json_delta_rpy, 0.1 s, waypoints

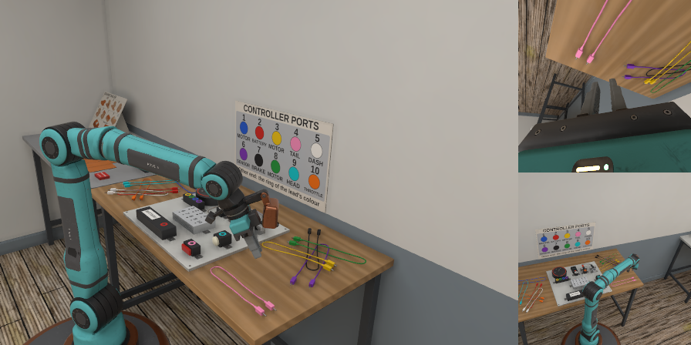R 269 -562 155, 26 -33 -91, 78 62 0, 19. Base. Camera -463 -1189 725, 72 61 -33, 66 -75 3

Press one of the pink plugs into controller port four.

{"arm": {"position": {"x": -14.2, "y": -0.9, "z": -42.4}, "rotation": {"roll": -16.4, "pitch": -12.6, "yaw": -38.4}}, "base": {"forward": -0.5, "left": -0.7, "turn_left": 0.0}}
